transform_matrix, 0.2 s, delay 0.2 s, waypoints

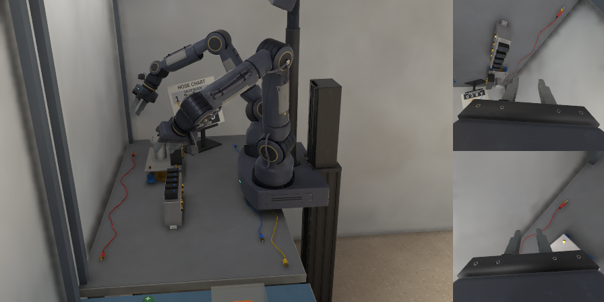R 619 -353 1106, 56 11 -82, -58 -66 -48, 32. L 437 353 1194, 48 -51 -71, 86 45 25, 41. Base. Camera 319 1677 1715, -5 -92 -38, -100 7 -3
right matrix: 0.596 -0.575 0.560 0.619 -0.741 -0.663 0.107 -0.353 0.310 -0.479 -0.821 1.106; gripper: 0.032
left matrix: -0.191 0.858 0.477 0.437 0.732 0.448 -0.513 0.353 -0.654 0.251 -0.713 1.194; gripper: 0.041
base: 0.000 0.000 0.000

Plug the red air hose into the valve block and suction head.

right matrix: 0.465 -0.741 0.485 0.613 -0.847 -0.531 0.002 -0.384 0.256 -0.412 -0.875 1.058
left matrix: -0.201 0.909 0.365 0.496 0.892 0.324 -0.315 0.353 -0.405 0.263 -0.876 1.120; gripper: 0.032
base: 0.001 0.000 0.001
